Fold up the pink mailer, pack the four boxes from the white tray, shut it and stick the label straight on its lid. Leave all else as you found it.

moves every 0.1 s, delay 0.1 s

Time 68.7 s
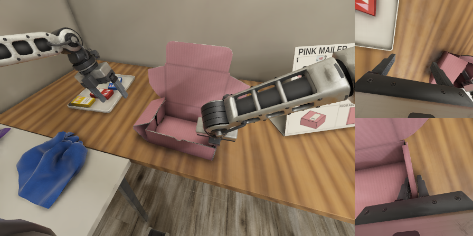C545 R535604330525587543594488469018e576514288 L442586359534594503593467484093e392526294 E514545

L545494475493511491500e509498509
L545498478494509492503
L545504482496505494500
L543510485498502496500
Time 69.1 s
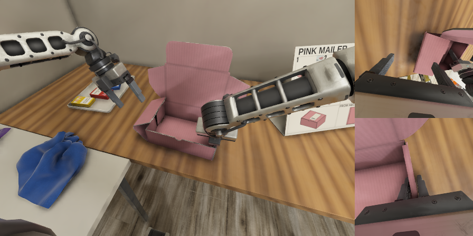C545 R535604330525587543594488469018e576514288 L462583349545588487584453474099e395526298 E514545

L538512487499500498500
L533512490500500499489
L527508492501500502500
L521503494502500507485e516489511
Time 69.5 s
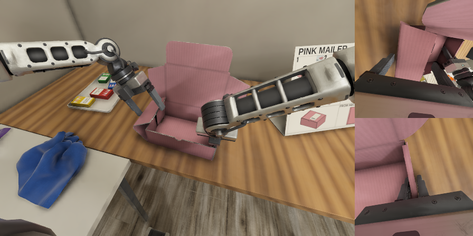C545 R535604330525587543594488469018e576514288 L478587343548586484582449473088e400528302 E514545

L516501496504500512500e519483512
L511502498506500515496e521484512
L506504500507499516500
L503505502509499516500
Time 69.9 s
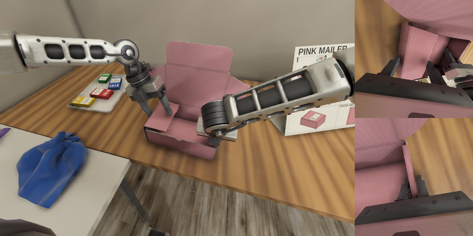C545 R535604330525587543594488469018e576514288 L486588340534594489589465471070e408522307 E514545

L501505503511499515500
L501506503512499514497
L499509504512499511500
L498513505513499507487
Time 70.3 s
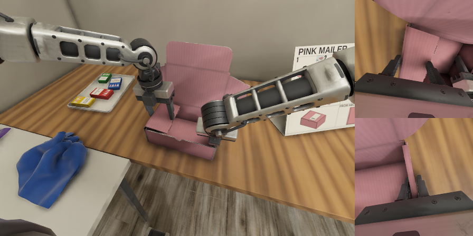C545 R535604330525587543594488469018e576514288 L486590341512599505595490469067e416517311 E514545

L497516507515499501500
L498517508517500496490
L498518509518500494500
L498518509517500494495
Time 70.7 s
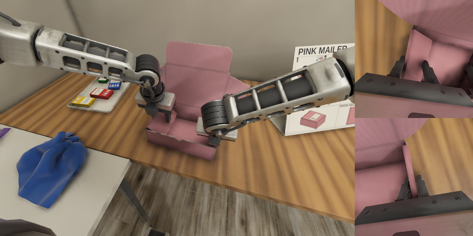C545 R535604330525587543594488469018e576514288 L485596344508596527595501469044e416517311 E514545

L499514507514500495500
L499510506510500496491
L499505504
L498502503501500500490
